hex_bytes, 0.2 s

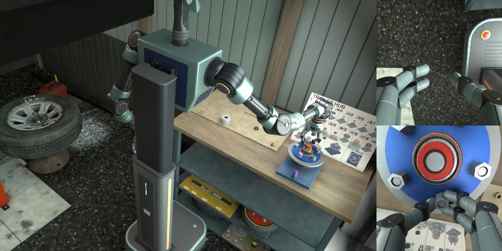R 703 1052 1239, 0 100 0, -93 0 36, 5, tips 0 -11 144, 12 14 146, -12 9 145. L -234 1369 1434, -11 99 6, 73 12 -67, 30, tips 0 24 145, 12 -23 147, -12 -23 147. Base. Camera 2028, 4 62 79, 100 -6 0

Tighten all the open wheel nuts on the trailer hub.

7FB7FB8027F880781DFFF80081A7EA8007D87F08007E97F58008047FD800800800C3B800800800800800800800800800800800800
